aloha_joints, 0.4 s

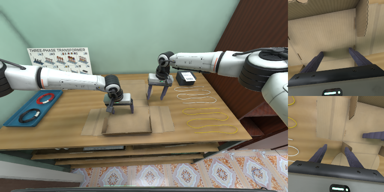R joints 94 14 -112 63 -71 69 -138, 566 -71 66, -1 12 -99, -4 99 12, 76. L joints 94 29 -116 97 -98 63 -107, 491 134 16, 15 1 -99, -4 100 0, 110. Torso joints 400. Base. Head 0 47. Camera 147 0 529, 68 0 -73, 0 -100 0
[1.644, 0.508, -2.032, 1.694, -1.708, 1.093, -1.868, 0.86, 1.648, 0.240, -1.949, 1.093, -1.237, 1.212, -2.405, 0.59, 0.400, 0.000, 0.000, 0.000, 0.001, 0.822]

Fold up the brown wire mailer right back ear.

[1.623, 0.505, -2.043, 1.682, -1.720, 1.075, -1.871, 0.86, 1.575, 0.018, -1.987, 0.901, -1.283, 1.236, -2.349, 0.59, 0.399, 0.000, 0.000, 0.000, 0.002, 0.819]
